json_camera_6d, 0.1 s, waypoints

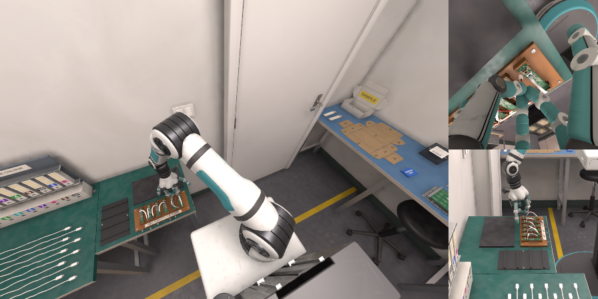R -289 250 915, 13 79 60, 31 54 -78, 0, tips 0 -6 142, 90 -29 145, 6 6 143, -6 5 143, -90 -29 145. Base. Camera 1731, 0 -63 -77
{"arm": {"position": [-0.289, 0.250, 0.915], "rotation": [0.940, -0.293, 0.174, 0.314, 0.541, -0.780], "gripper": 0.000, "thumb": [0.000, -0.006, 0.142], "index": [0.090, -0.029, 0.145], "middle": [0.006, 0.006, 0.143], "ring": [-0.006, 0.005, 0.143], "little": [-0.090, -0.029, 0.145]}, "base": [0.000, 0.000, 0.000]}

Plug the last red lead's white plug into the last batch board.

{"arm": {"position": [-0.280, 0.253, 0.916], "rotation": [0.932, -0.313, 0.182, 0.341, 0.592, -0.730], "gripper": 0.000, "thumb": [0.000, -0.005, 0.141], "index": [0.090, -0.030, 0.145], "middle": [0.003, 0.004, 0.142], "ring": [-0.003, 0.004, 0.142], "little": [-0.089, -0.029, 0.145]}, "base": [0.000, 0.000, 0.000]}
